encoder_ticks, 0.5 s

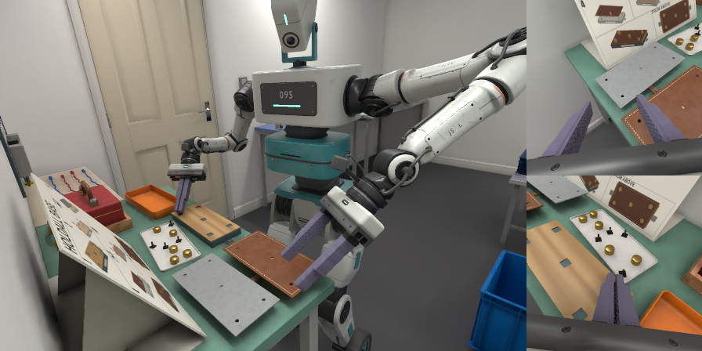R joints -31 39 18 133 -121 55 -20, 404 -275 863, 66 40 -64, 52 -85 1, 3. L joints -44 113 16 119 81 -8 -169, 505 260 928, 59 -46 -67, -62 -78 0, 76. Torso joints 366. Base. Camera 874 517 1281, -71 -62 -34, -63 77 -7
1700,2488,2253,3559,669,2674,1818,3,1551,3336,2225,3396,2974,1963,125,76,366,0,0,2048

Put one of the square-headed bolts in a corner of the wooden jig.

1700,2487,2252,3558,669,2672,1816,16,1551,3336,2225,3396,2975,1963,125,76,366,0,0,2048
